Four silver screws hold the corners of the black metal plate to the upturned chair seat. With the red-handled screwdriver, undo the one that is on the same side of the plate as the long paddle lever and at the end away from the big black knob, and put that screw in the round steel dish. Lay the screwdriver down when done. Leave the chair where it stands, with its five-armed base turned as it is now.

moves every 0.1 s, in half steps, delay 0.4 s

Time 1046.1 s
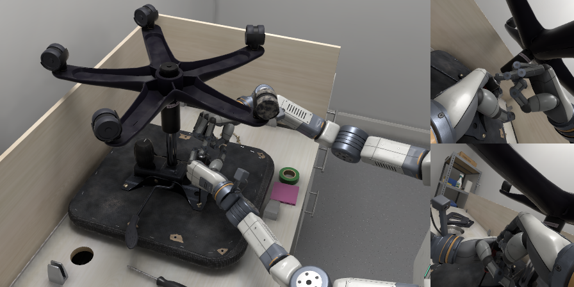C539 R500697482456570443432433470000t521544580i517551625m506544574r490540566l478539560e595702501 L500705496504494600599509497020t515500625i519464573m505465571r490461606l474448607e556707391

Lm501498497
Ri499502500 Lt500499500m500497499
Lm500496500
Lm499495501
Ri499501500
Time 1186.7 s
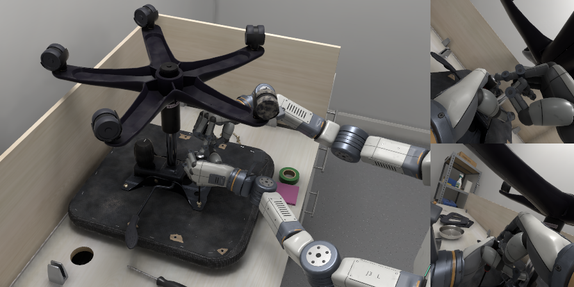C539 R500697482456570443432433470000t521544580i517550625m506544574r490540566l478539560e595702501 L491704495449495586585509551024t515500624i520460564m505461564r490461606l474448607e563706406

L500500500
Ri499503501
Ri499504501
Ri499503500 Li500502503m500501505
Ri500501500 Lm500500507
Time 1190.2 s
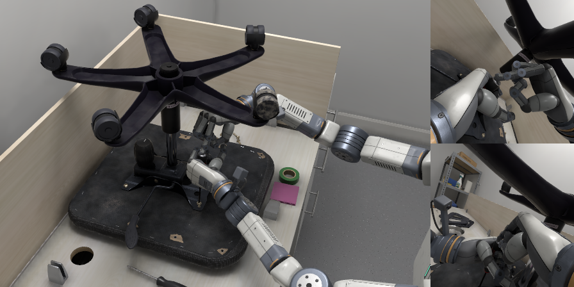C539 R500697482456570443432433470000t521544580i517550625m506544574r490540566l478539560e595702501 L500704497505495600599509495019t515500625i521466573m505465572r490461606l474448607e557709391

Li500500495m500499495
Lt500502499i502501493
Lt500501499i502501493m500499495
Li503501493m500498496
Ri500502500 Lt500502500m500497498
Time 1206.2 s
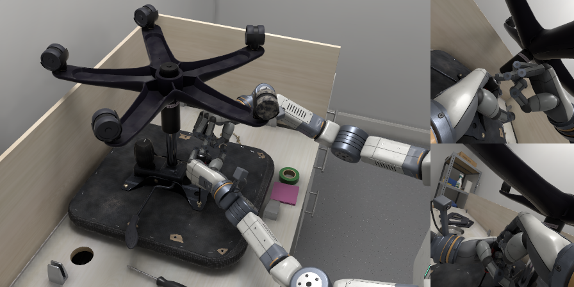C539 R500696482456570443432433470000t521544580i517550625m506544574r490540566l478539560e595702501 L500704497505495600599509495020t515501624i520465572m506465572r490461606l474448607e556708391

Ri499503500 Lt500499500i501498498m499498497
Li501498498m499498497
Lt500501500i501498498m499497498
Li500498498m500497498
Lt499500500i500498498
Lt500499500i500498497m501497498
Lt500499500i500498497
Lt500502500m501497499
Ri500501500 L498498500500492500500t500502500i499498497
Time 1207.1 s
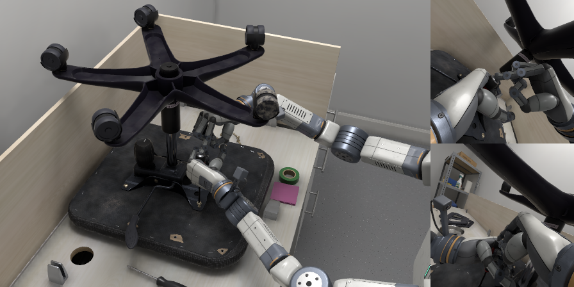C539 R500697482456570443432433470000t521544580i517551625m506544574r490540566l478539560e595702501 L500704497505495600599509496024t515500624i520461566m505461565r490461606l474448607e556708391

L494498501500480500500
L489498502500474500500
L485500501500468500500
L478500499500448500500
L472500495500434500500
L475500494498438500500
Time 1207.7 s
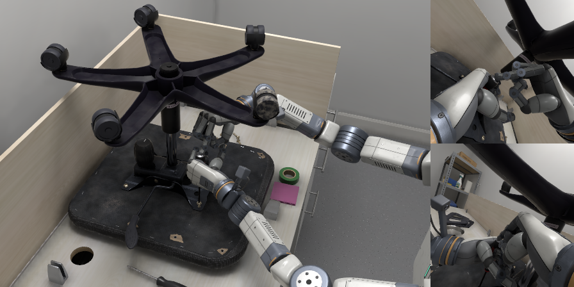C539 R500697482456570443432433470000t521544580i517551625m506544574r490540566l478539560e595702501 L499704497498494600600509503026t515502624i520460565m506461565r490461606l474448607e556707392

Ri499502500 L479502493498448500500
Ri499502500 L487502495500462500500
L495500497500480500500
hold
hold
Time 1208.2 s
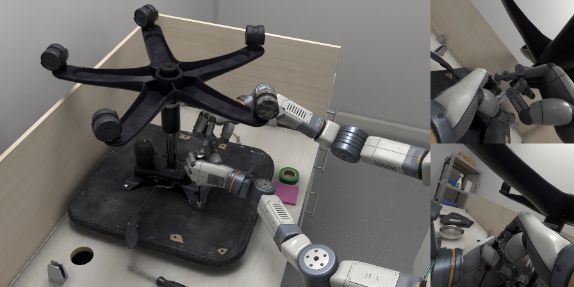C539 R500696482456570443432433470000t521544580i517550625m506544574r490540566l478539560e595702501 L491704495449495586586509551026t515502624i520460565m506461565r490461606l474448607e565705410

Ri499503500
Lt500502500i500502503m500500506
R498502500i499504500 Lt500499499m500499507
Lt500498500i500501504m500499507
Li500501504m500499507
Lt500502500i500502503m500501504
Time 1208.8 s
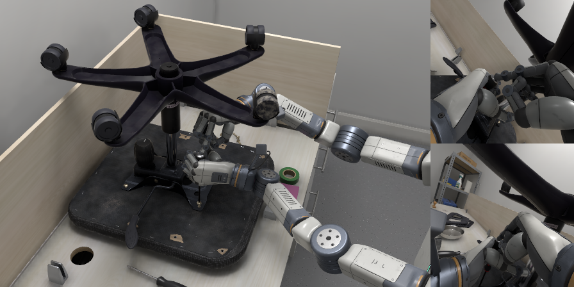C539 R500696482456570443432433470000t521544580i517549625m506544574r490540566l478539560e595702501 L489704494439495579578509562026t515501625i520460565m506461565r490461606l474448607e569704415

Li500503502m501504501
Ri499505501 Lt500501500i499503501m500505500
Lt500498500i499504500m500503499
Lm500501499
Li499503501
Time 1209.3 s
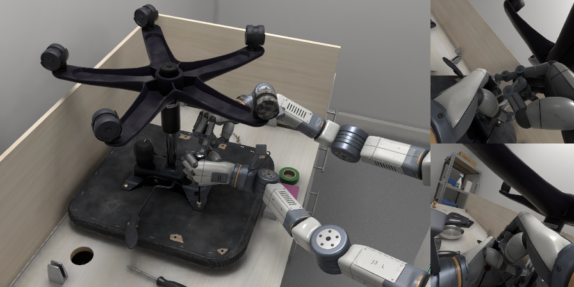C539 R500696482456570443432433470000t521544580i517549625m506544574r490540566l478539560e595701501 L489704494439495579578509561023t515500624i520463571m506461575r490461606l474448607e569704415

Lt500502500i499502503
Lt500502500i499500505
Ri499505501 Lt500499500i500498505
L503500503500508500500t500498500i501496503
L509500506500526500500i502495501
L515500506500544500500i502497499
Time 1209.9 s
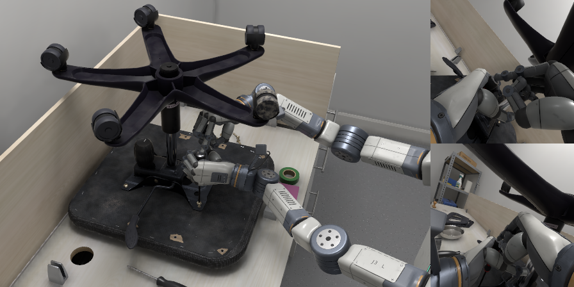C539 R500696482456570443432433470000t521544580i517550625m506544574r490540566l478539560e595701501 L489704494439495579578509561019t515501624i518468574m506465574r490461606l474448607e569704415

L523500508500562502500i500500497e449506407
L527500507500568502500i499503496e458496418
L522500503500552500500i498504496
L516502500500536500500i498504497
L512502501500528500500i498504497
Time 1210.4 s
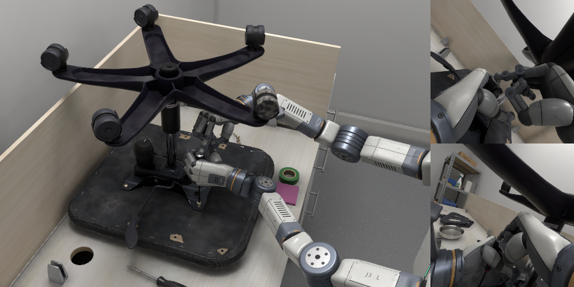C539 R500697482456570443432433470000t521544580i517551625m506544574r490540566l478539560e595702501 L494704496466494594593509535020t515500624i520463576m507465574r490461606l474448607e560706400

L508500500500524500500t500501500
L506500499500514500500i500500499
Lt501500500i502497502
Lt500499500i503495502
Li503495502
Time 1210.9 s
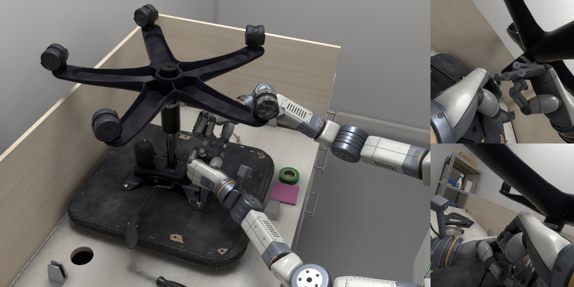C539 R500696482456570443432433470000t521544580i517550625m506544574r490540566l478539560e595701501 L500704497501494600600510499018t515500624i517469572m506465574r490461606l474448607e556708392

L500500500500500500500i502495502
Li500498502
Li499499496m499500494
Ri499503500 Li499500494
Li499500494m499499495
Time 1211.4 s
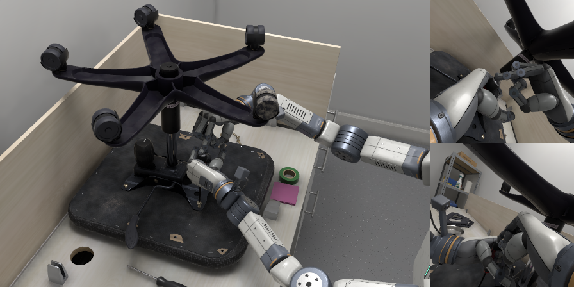C539 R500697482456570443432433470000t521544580i517551625m506544574r490540566l478539560e595701501 L500704497503494600600509497020t515500624i521463574m507465574r490461606l474448607e557708391

Li500501493m499498496
Li500500493m499498496
Lt500502500i500500493m499498496
Lm500498496
Ri499502500 Lt501500500i500498497
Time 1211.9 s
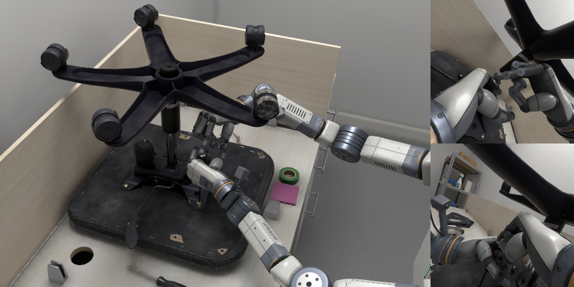C539 R500697482456570443432433470000t521544580i517551625m506544574r490540566l478539560e595701501 L500704497503494600600509497021t515500624i520462570m506465569r490461606l474448607e556708391

Lt500499500i500497499m501497498
hold
hold
hold
Ri500501500 L494500501500486500500
